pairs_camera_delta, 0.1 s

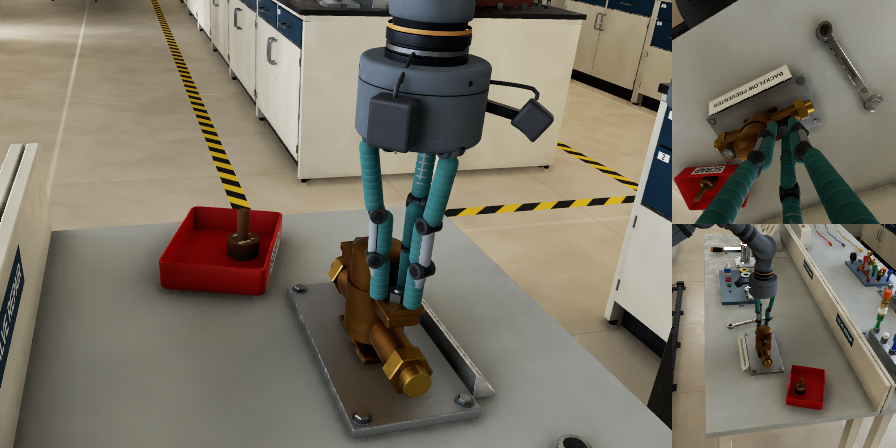R 56 53 593, -6 90 42, 57 38 -73, 20. Camera 396, 6 -91 -42

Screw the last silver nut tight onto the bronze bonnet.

position x=+0 y=+0 z=+0 grip=-20
